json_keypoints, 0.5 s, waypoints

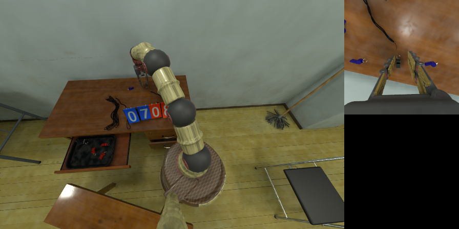R 781 -138 193, 1 0 -100, 26 96 0, 41. Base. Camera 32 147 938, 39 -32 -86, -63 -78 0
{"arm": {"points": [779.2, -137.8, 313.0, 772.9, -167.8, 193.0, 789.0, -108.7, 193.0]}, "base": [0.0, 0.0, 0.000]}

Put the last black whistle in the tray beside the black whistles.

{"arm": {"points": [820.8, -164.8, 303.3, 809.7, -193.9, 183.4, 830.2, -136.1, 183.2]}, "base": [0.1, 0.0, 0.000]}
